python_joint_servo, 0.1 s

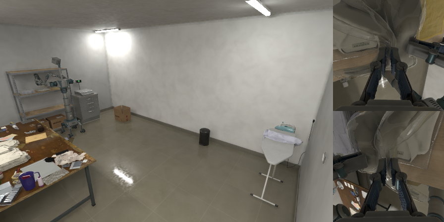R joints 106 -6 -82 45 -75 76 57, 595 167 1386, 17 47 -86, -1 -88 -48, 7. L joints 92 37 -57 64 -80 103 -155, 600 235 1391, 9 -49 -87, -15 -87 47, 7. Torso joints 568. Base. Camera -4641 1959 2205, 55 -76 -34, -81 -59 0
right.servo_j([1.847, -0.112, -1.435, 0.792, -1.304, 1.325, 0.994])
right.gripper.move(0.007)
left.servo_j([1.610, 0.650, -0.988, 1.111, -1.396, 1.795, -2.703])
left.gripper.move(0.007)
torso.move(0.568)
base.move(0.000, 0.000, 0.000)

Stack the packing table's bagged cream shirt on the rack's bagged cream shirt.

right.servo_j([1.845, -0.110, -1.434, 0.795, -1.304, 1.321, 0.995])
right.gripper.move(0.005)
left.servo_j([1.609, 0.650, -0.987, 1.110, -1.394, 1.794, -2.704])
left.gripper.move(0.005)
base.move(0.005, 0.002, -0.001)
